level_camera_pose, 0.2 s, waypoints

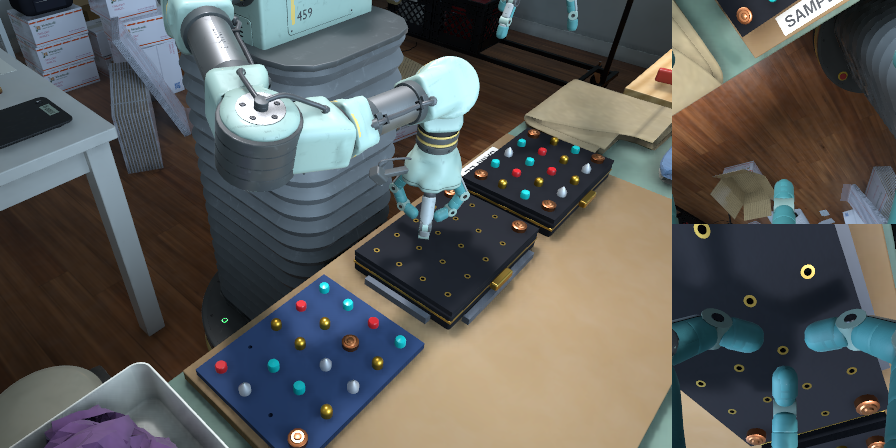R 148 568 678, 0 100 0, 19 0 98, 31, tips 0 -23 132, 20 12 133, -20 12 133. L 354 357 1014, 0 100 0, -70 0 -72, 142, tips 0 82 147, 71 -41 147, -71 -41 147. Base. Camera 661, 0 64 76, 100 -1 0
R537642419500600500519500598031t500500500i500500500m500500500 L588589504500600500430500428142t500500500i500500500m500500500 B500500500

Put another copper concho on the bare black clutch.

R528642403500600500472500596030m500501500 L589589504500600500430500428142
